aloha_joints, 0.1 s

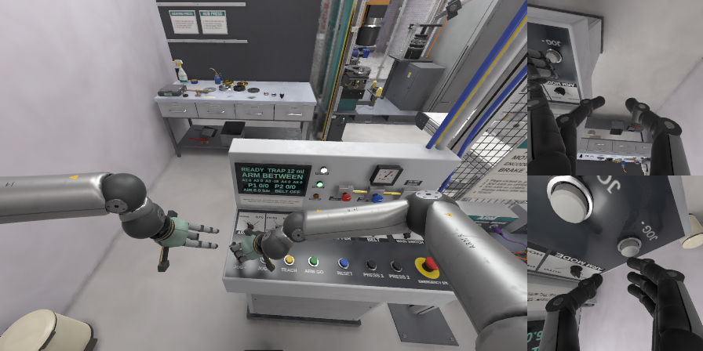R joints 71 25 -106 109 -31 -40 14, 487 74 978, 42 45 -79, -73 68 1, 36, tips 0 -28 145, 23 26 147, 0 26 146, -23 26 147. L joints 103 58 -115 135 -70 -24 73, 451 253 1081, 34 0 -94, 0 100 0, 30, tips 0 25 145, 23 -101 131, 0 -23 147, -23 -99 132. Torso joints 905. Base. Head 0 42. Camera 139 1 1638, 74 0 -67, 0 -100 0
[1.793, 1.011, -2.006, 2.349, -1.215, -0.420, 1.278, 0.23, 0.000, 0.025, 0.145, 0.023, -0.101, 0.131, 0.000, -0.023, 0.147, -0.023, -0.099, 0.132, 1.247, 0.430, -1.855, 1.906, -0.546, -0.706, 0.237, 0.28, 0.000, -0.028, 0.145, 0.023, 0.026, 0.147, 0.000, 0.026, 0.146, -0.023, 0.026, 0.147, 0.905, 0.000, 0.000, 0.000, -0.002, 0.733]

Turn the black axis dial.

[1.792, 1.010, -2.006, 2.349, -1.215, -0.421, 1.279, 0.23, 0.000, 0.025, 0.145, 0.023, -0.103, 0.129, 0.000, -0.022, 0.146, -0.023, -0.103, 0.128, 1.257, 0.453, -1.847, 1.920, -0.566, -0.697, 0.249, 0.24, 0.000, -0.024, 0.146, 0.023, 0.022, 0.147, 0.000, 0.022, 0.147, -0.023, 0.022, 0.147, 0.905, 0.000, 0.000, 0.000, -0.002, 0.732]
